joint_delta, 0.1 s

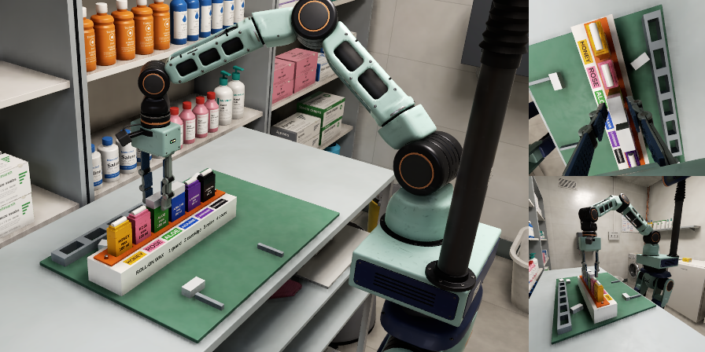R joints 8 48 39 81 -32 62 -53, 587 155 156, 0 0 -100, 100 -1 0, 41. Torso joints 435. Base. Camera -249 1133 847, 44 -78 -44, -85 -52 6

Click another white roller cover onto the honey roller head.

R503480509487514530490500
